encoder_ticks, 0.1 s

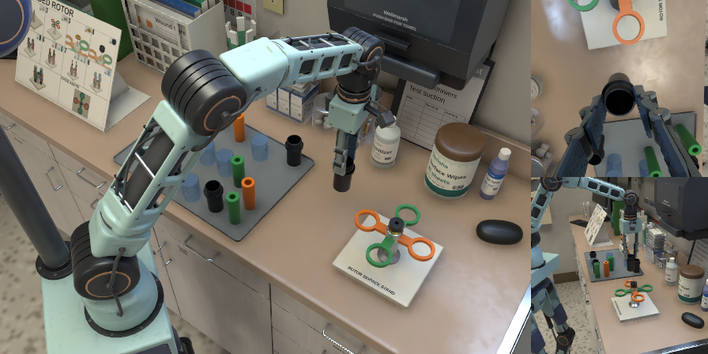R joints 2 31 25 84 -13 69 74, 549 139 220, -1 0 -100, -77 -64 1, 39. Torso joints 441. Base. Camera 144 -570 1077, 20 63 -75, 94 -33 -3
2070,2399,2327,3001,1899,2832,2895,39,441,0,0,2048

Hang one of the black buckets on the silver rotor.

2131,2416,2345,2948,1883,2871,2803,32,440,0,0,2048
